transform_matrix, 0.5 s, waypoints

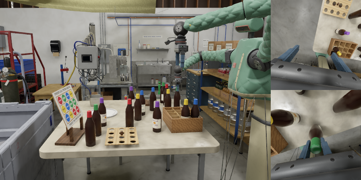R 534 -430 212, 0 -1 -100, -13 -99 0, 33. L 727 416 546, 0 0 -100, 0 -100 0, 110. Base. Camera 1053 1752 667, -4 -98 -20, -100 4 -1
right matrix: 0.991 -0.132 0.001 0.534 -0.132 -0.991 -0.005 -0.430 0.001 0.005 -1.000 0.212; gripper: 0.033
left matrix: 1.000 0.001 -0.001 0.727 0.001 -1.000 0.001 0.416 -0.001 -0.001 -1.000 0.546; gripper: 0.110
base: 0.000 0.000 0.000

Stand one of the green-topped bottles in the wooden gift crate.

right matrix: 0.994 -0.108 0.005 0.545 -0.108 -0.994 -0.002 -0.393 0.006 0.002 -1.000 0.326; gripper: 0.000
left matrix: 1.000 0.001 -0.001 0.726 0.001 -1.000 0.001 0.416 -0.001 -0.001 -1.000 0.547
